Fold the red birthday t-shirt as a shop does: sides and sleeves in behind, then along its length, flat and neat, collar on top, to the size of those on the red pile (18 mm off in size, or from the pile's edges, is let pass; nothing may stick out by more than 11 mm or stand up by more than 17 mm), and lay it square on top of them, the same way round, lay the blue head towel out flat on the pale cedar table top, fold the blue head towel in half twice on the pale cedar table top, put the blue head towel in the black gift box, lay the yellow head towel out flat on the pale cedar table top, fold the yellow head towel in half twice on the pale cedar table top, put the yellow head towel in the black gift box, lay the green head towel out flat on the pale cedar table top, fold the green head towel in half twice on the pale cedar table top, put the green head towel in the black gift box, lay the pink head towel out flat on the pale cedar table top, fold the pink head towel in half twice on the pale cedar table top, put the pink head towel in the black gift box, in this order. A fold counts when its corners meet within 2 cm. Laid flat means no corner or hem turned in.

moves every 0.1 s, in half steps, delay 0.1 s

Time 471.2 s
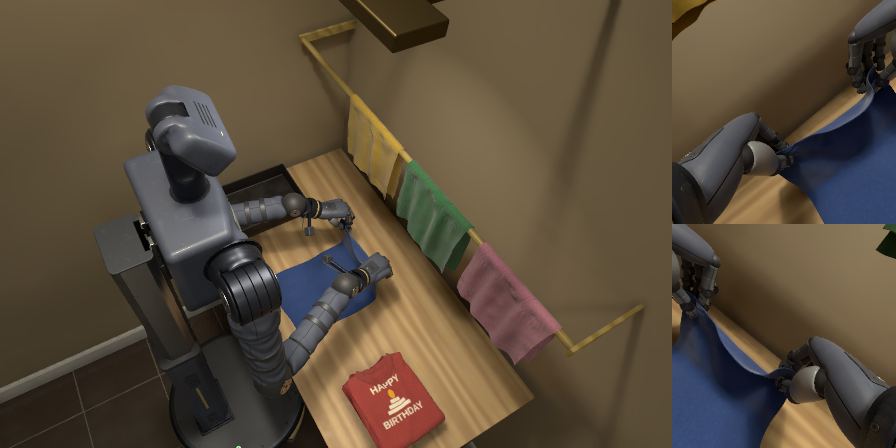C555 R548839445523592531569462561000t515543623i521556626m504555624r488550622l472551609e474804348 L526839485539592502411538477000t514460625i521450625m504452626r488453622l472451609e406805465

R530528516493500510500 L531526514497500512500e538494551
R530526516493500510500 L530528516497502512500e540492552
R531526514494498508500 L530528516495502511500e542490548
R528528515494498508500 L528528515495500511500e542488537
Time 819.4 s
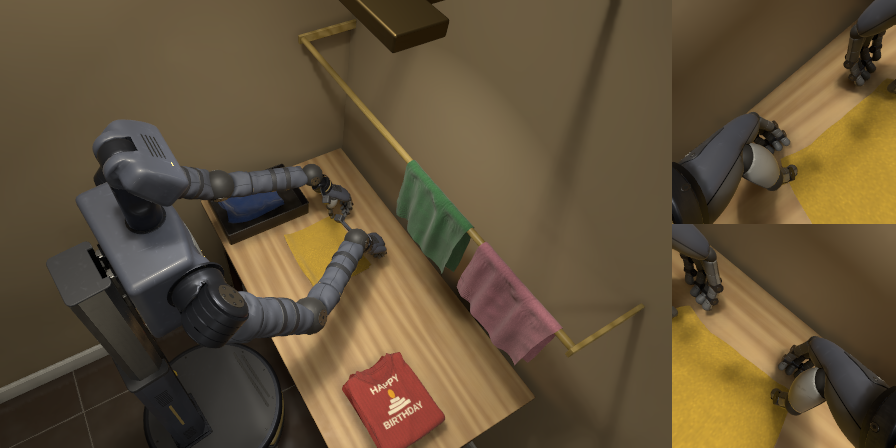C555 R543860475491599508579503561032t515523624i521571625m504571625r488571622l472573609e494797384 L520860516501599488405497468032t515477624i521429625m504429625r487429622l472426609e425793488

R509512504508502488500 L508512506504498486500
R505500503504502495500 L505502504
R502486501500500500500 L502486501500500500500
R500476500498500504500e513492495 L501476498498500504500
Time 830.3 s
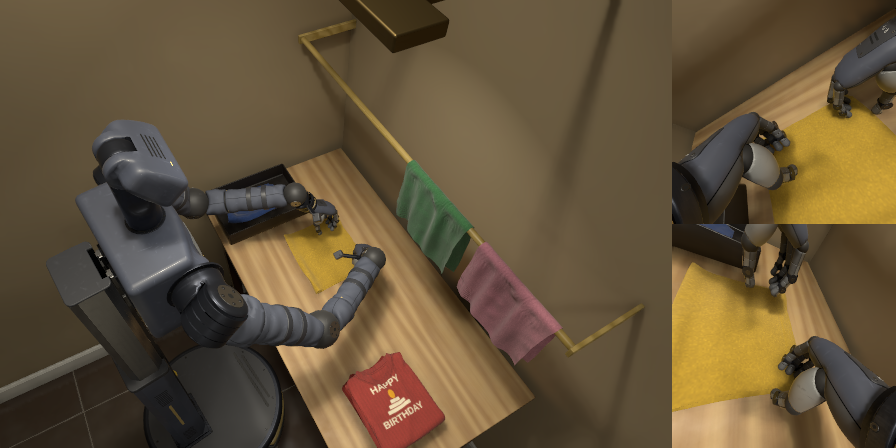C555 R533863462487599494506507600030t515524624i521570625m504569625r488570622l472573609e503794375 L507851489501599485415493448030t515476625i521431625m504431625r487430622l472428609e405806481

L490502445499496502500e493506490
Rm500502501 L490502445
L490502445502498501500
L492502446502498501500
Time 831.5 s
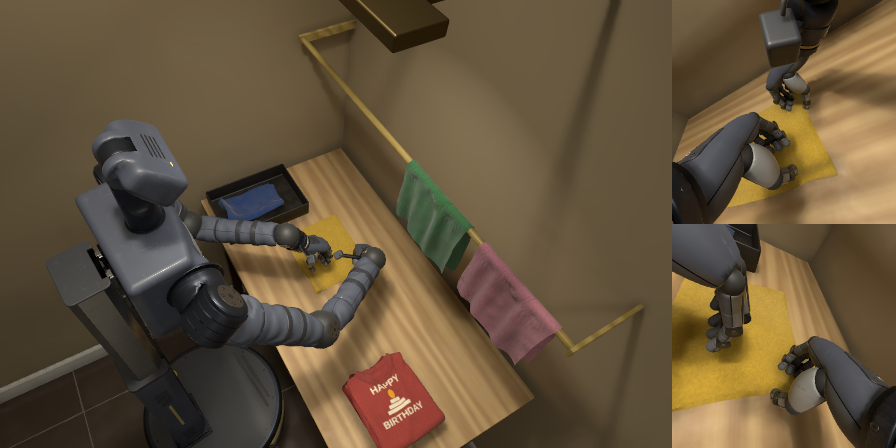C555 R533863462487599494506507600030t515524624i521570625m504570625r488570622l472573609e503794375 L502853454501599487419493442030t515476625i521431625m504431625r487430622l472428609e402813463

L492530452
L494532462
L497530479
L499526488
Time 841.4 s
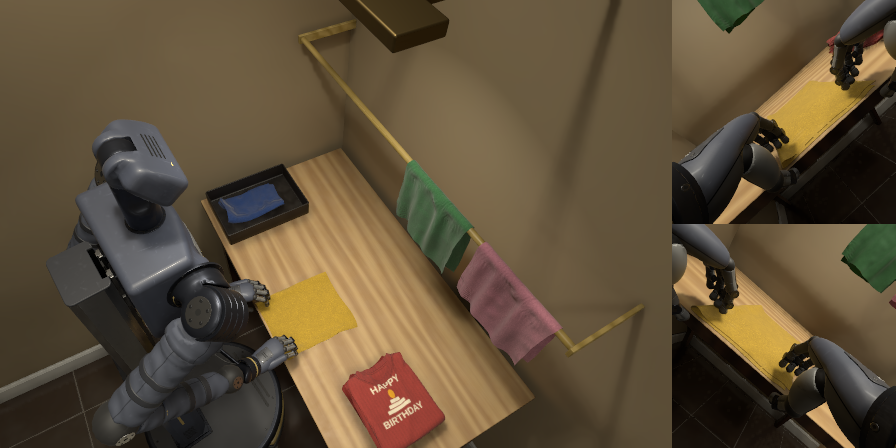C555 R474864388531591528568458561042t515518624i521575625m504575626r487575622l472577609e395784317 L454864426540591510411541478041t515481625i521425625m504425626r487425622l472422609e339802429

R500502500 L503502499
R499504502 L503504499e504504511
R499508502 L501506498e503506517
R499510502 L501508498e503508517
R499510502 L501510498e505508513
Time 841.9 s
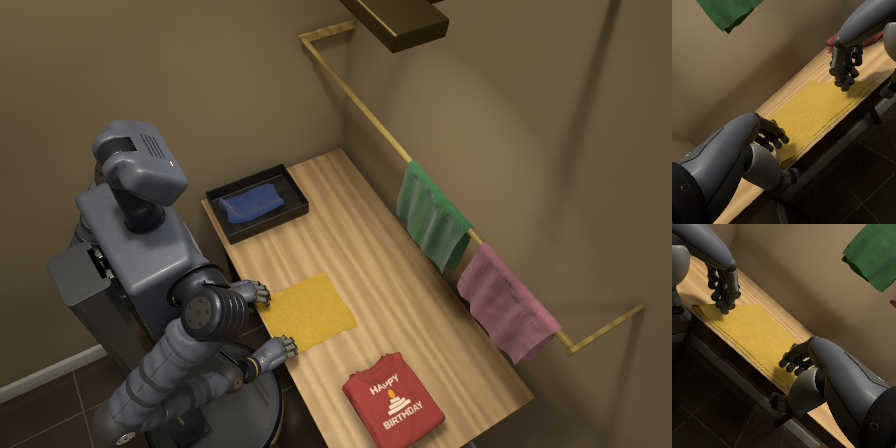C555 R474865388531591528568458561042t515518624i521575625m504575626r487575622l472577609e395784319 L454865425540591510412541478041t515481625i521425625m504425626r487425622l472422609e340803431

R499508502 L501510498501500498500e506506516
R499508502 L501508498e505506518
R499506502 L500506500e506506516
Le502504510
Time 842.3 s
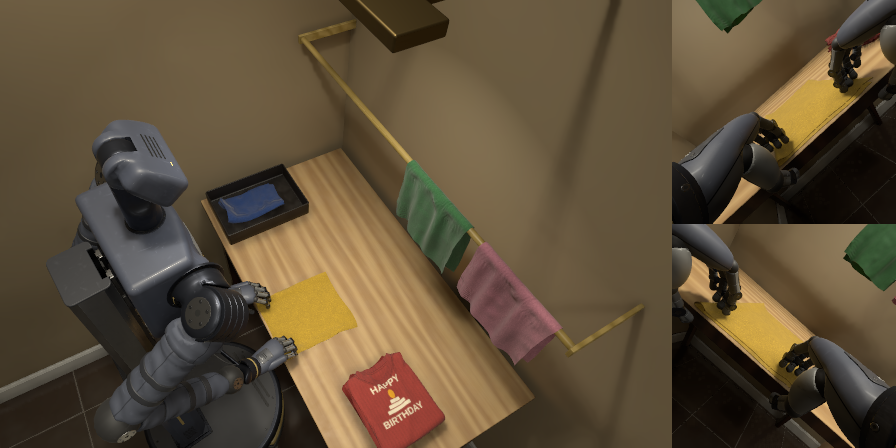C555 R474867389531591528568458561042t515518624i521575625m504575626r487575622l472577609e395785320 L455866425541591510412542479041t515481625i521425625m504425626r487425622l472422609e341804435

hold
hold
hold
R500502500 L500502500
R500504500
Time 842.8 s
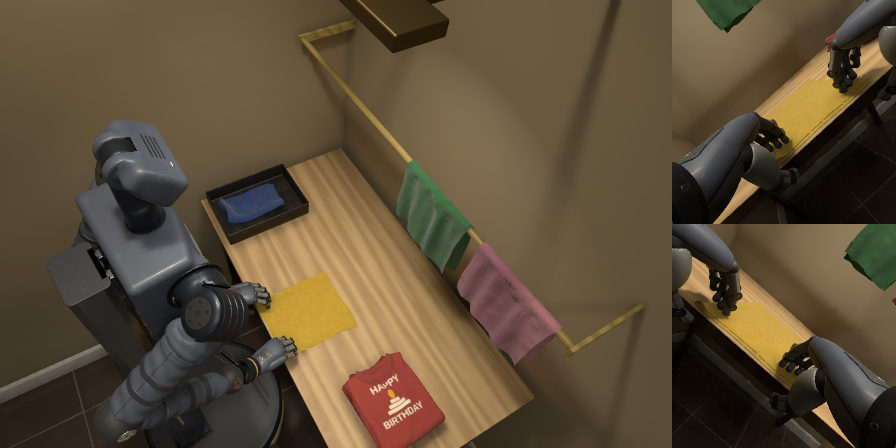C555 R474867389531591528568458561042t515518624i521575625m504575626r487575622l472577609e395785320 L455867425541591510412542479041t515481625i521425625m504425626r487425622l472422609e341804435

R500506500 L500504500
R500506500
R500506500500500500500 L502502501
Rm501500500 L502502501498498499500
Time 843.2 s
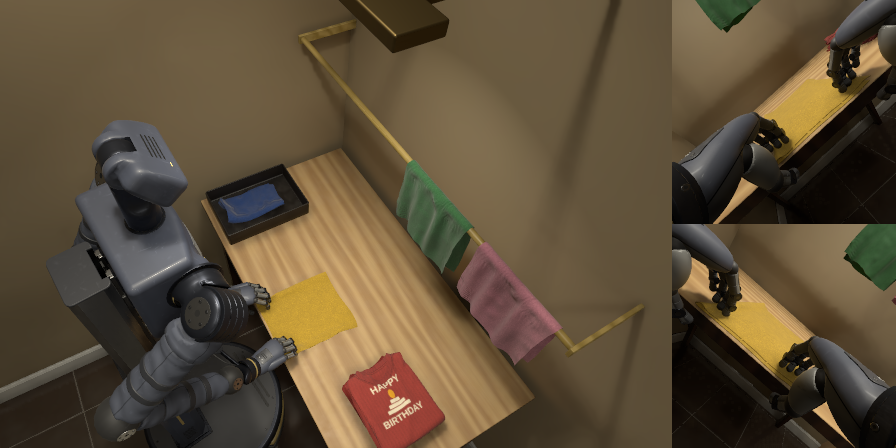C555 R474867389531591528568458560042t515518624i521575625m504576625r487575622l472577609e395785320 L455867425541591510412542479041t515481625i521425625m504425626r487425622l472422609e341804435

hold
Rm501499500 L500502500m501500499
Rm500499500
hold
Lr501499499
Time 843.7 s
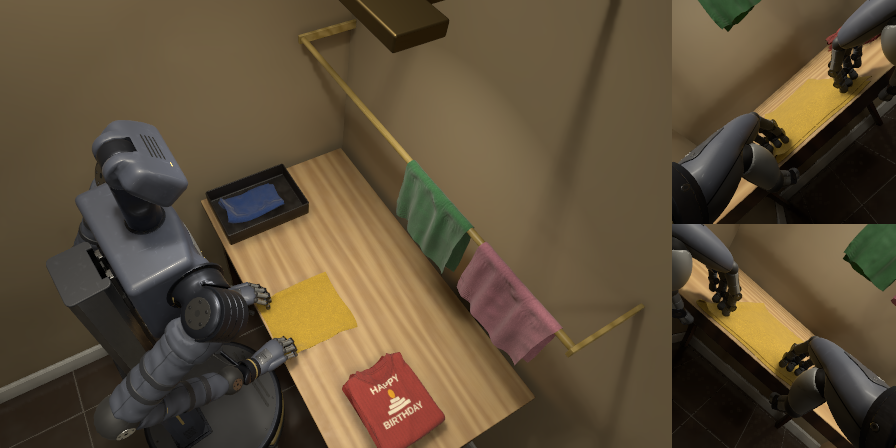C555 R474867389532590529567457560042t515518624i521575625m504576625r487575622l472577609e395786321 L455867425541591510412542478041t515481625i521425625m505424625r488424621l472422609e341805435

Rm500498501
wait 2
R498506499500500500500 L498502499501500498500m499501501r500501501
R496506498502500496500m500499500r500498500l501498500 L496502498503500495500t500499500i500502500m499502501r499502501l500501500
R493508497504500495500t501505500i500497500r500494500l501494500 L495504497502500492500t500495499m500501500r499506500l500505500
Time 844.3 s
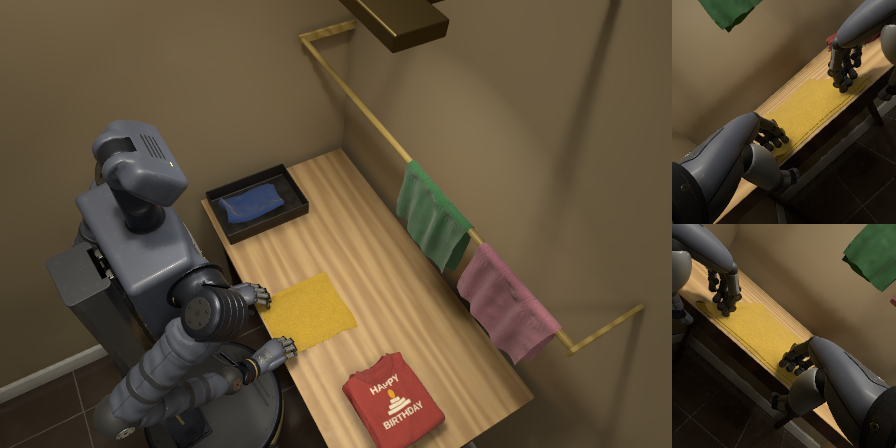C555 R474867389533590529567456560042t515518624i521575625m504576625r487575622l472577609e394785321 L455867425542590511413544478041t515481625i521425625m504424625r488424622l472422609e341805435

R491508496507500494500t500503500m500497500r500498500l500498500e494500513 L493504497502500490500t500498500i500502500m500503500r500503500l500503500
R491506496508500493500t501504500m500497500r500496500l500496500e496500509 L492504494503500488500t500495499i500502499m500502499r500505500l500505500
R491506496507500490500t500501500i500497500m500496500r500501500l500501500e497502512 L492504494503500488500t500499500i500503500m500503500r500501500l501500500e501502521
R491506496507500490500t500503500m500499500r500497500l500497500e497502512 L492504494503500488500t500497500i500502500m500501500r500503500l501503500e501502521
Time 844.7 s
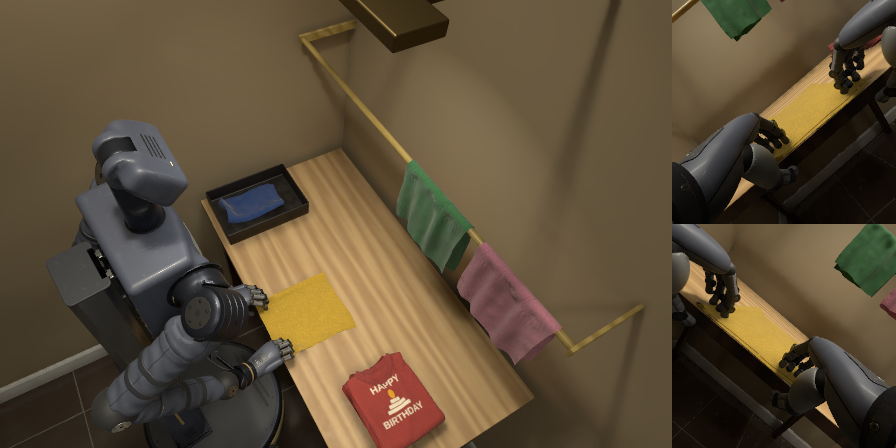C555 R472868388539585535564448557037t515522624i521574626m504576626r487571622l472573609e392785325 L453868424550586513417552479035t516477624i521427625m504426625r487429622l472427609e341805439

R491506496508500493500t500508499i500494499m500497499 L494502495503500488500t500493499i500504500m500502500r500503500e504504524
R491506496508500493500t499500500i500498500m500498500l500498500 L494502495501502487500t499500500i500501500m500501500l500503500e507506523
R491506496508500493500t500504499i500495499m500497499r500497500l500498500e502504505 L494502495501502487500t500496499i500504499m500503499r500503500l500503500e506504520
R494504495505500494500t500498501i500496500m500497500r500501500l500501500e504502497 L491502496502500492500t500502501i500502500m500503500r500499500l500499500e504502515
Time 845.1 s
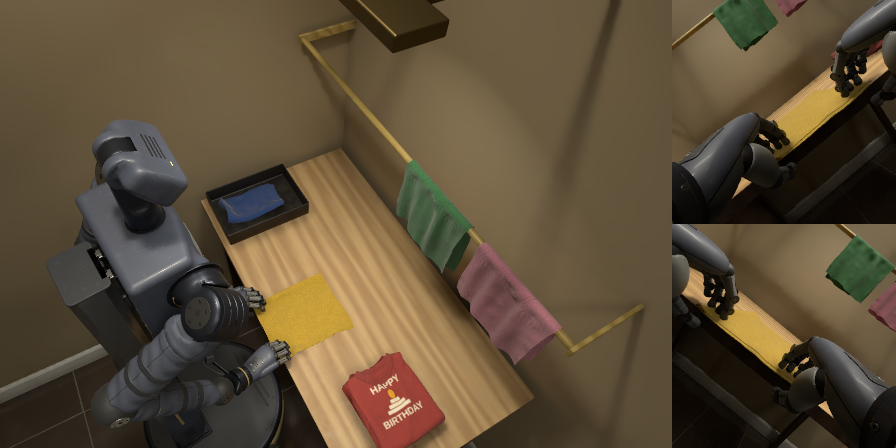C555 R470868388544581540560441554033t515526624i521573626m504574626r487569622l472571609e391786327 L452868423558580514422560481030t515474624i521429625m504428625r487432622l473430609e342806444

R494502495t500501500i500497500m500499500r500499500l500499500e503500493 L494500495502500496500t500499500m500501500r500501500l500501500e501502507
R493502497501500498500t501506499i500495499m500498499r500499500l500499500e502500490 L495500496501500498500t500494499i500504500m500501500r500502500l500502500
R495502497t500501500i500498500m500499500e504498491 L496500498t500499500i500501500
R496502498t500505499i500495499m500498500r500498500l500498500 L496500498t500494499i500503499m500503499r500503500l500503500
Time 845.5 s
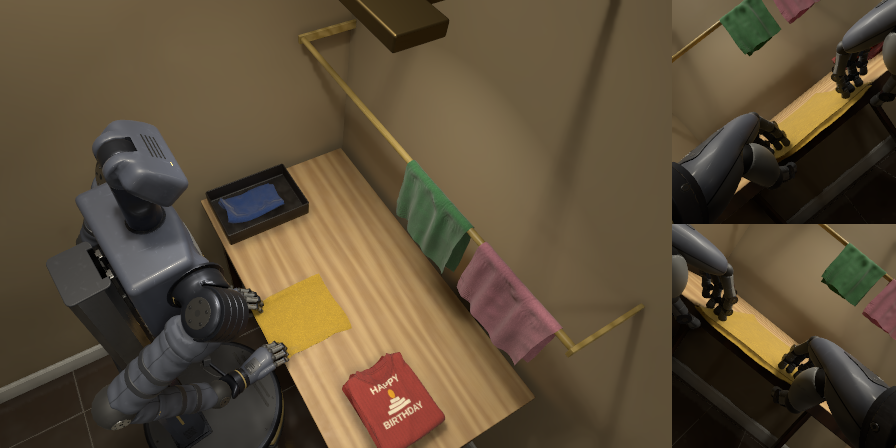C555 R469868387546579541559439553028t515529624i521571625m504573625r487568622l472570609e392786326 L451868422560579515424562481025t515471623i521432625m504430625r487433622l473431609e342806445

Rt500496501i500497500m500497500r500501500l500501500 Lt500505501i500500501m500502500r500497500l500497500
Rt500502500m500499500r500498500l500499500 Li500500501
Rt500496501m500496500r500502500l500502500
Rm500495500
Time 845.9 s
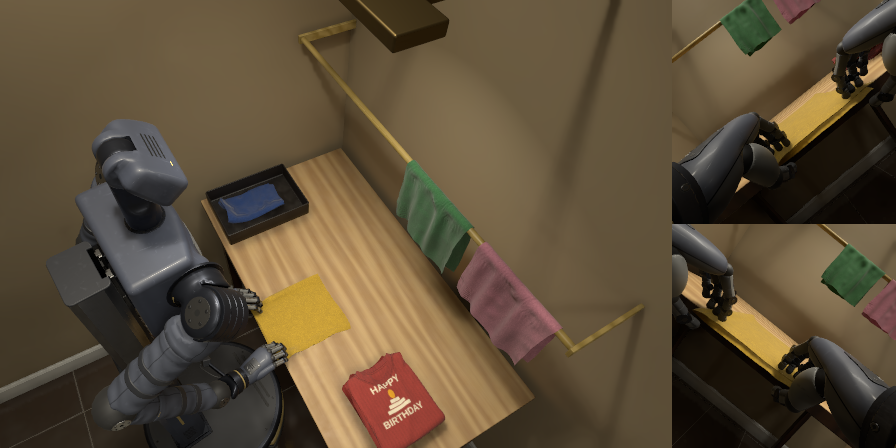C555 R469868387546579541559439553027t515529624i521571626m504572625r487567622l472569609e392785325 L450868422560579515424561481027t515474624i521431626m504431625r487431622l473430609e342805445

Ri500497499r500502500 Li500500499
Ri500496499m500494499
Rt500502499i500497499m500497499r500495500l500495500 L502500501t500499500i500503499r500506500l500505500
R500502500t500508498i500496499 Lt500493499i500506499m500501500r500507500l500507500
R502500501t500505500i500496500m500498499r500495500e506500487 L504496500t500495500i500504500m500505500r500505500l500505500
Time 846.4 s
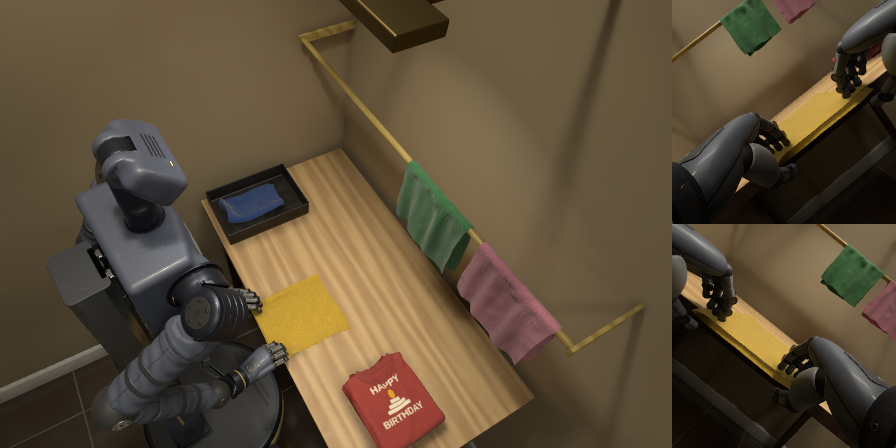C555 R469868387546579541559438553028t515526624i521569625m504571626r487568622l472570609e392785325 L450868422560579515423561481028t515475624i521432625m504431625r487432622l473430609e342805445

R502498501t500502501e508500484 L504496500t500496500i500504500
R502496501t500501501i500496500r500496500l500496500e507500485 L503496499t500498500i500504500m500505500r500503500l500503500
R501496503t500503500i500495500e505498489 L503494499t500497500i500504500m500505500
R501494503t500504500i500495500r500495500l500495500e504498491 L502494501t500496500i500504500m500505500r500505500l500505500
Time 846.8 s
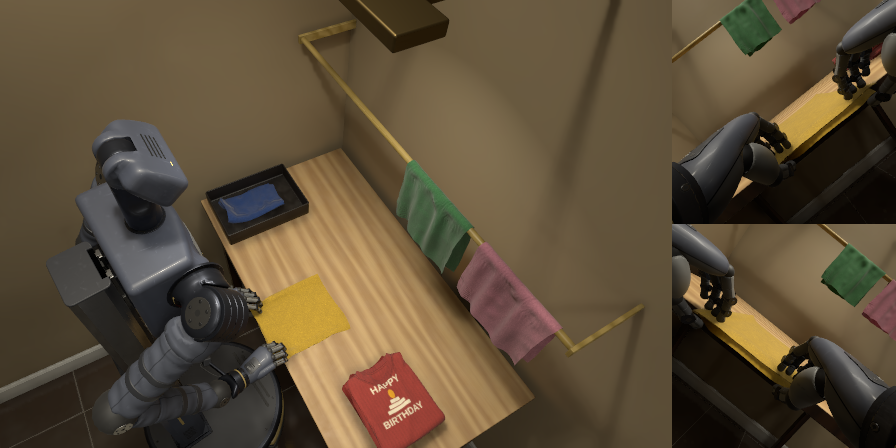C555 R470867387546579541559439553022t515531624i521566625m504569625r487563622l472565609e393785323 L451867422560579515423561481018t515470624i521436625m504436625r487437622l473435609e342806444

R503494504t500504500i500495500e504498491 L502494501i500505500m500505500
R503492504t500504500i500494500r500494500l501495500e505498489 L504492502t500496500i500505500m500505500r500506500l500505500
R503492504t500505500i500494500r500494500l501495500e503498488 L504492500t500496500i500505500m500505500r500506500l500505500
R502494501t500505500i500494500r500494500l500495500 L503494499t499496500i500505500m500505500r500506500l500505500
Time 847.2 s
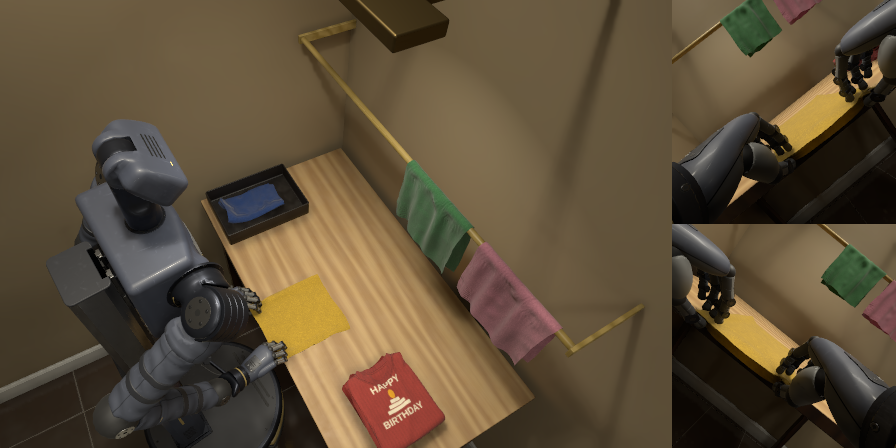C555 R470866388546579541559439553014t515536625i521560626m504569625r487556622l472559609e394785320 L452865422560579515423561481008t516465624i521442625m504442626r487444622l472442609e341805444

Rt500505499i500493499r500494499l500495500 Lt499496500i500505500m500506500r500506499l500505500
Rt500506499i500493499r500494499l500495500 L500498500t500495500i500505500m500506500r500506499l500505500
Rt500505500i500493499l500495500 Lt500495500i500506499m500506499l500505500
R500500500i499494499r500497500l500496500 Lt500493500i500507499m500507499l500504500
